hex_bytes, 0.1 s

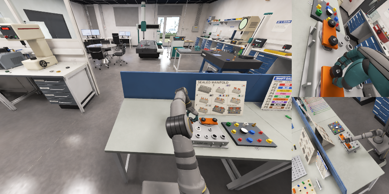R 323 539 473, 1 100 -1, 77 -1 -64, 21, tips 6 22 104, 20 56 105, 6 56 105. Base. Camera 639, 0 59 81, 100 0 0

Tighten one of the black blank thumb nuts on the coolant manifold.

8047FF7E780E7F07EDB288077E77FF80281880180181A801800800800
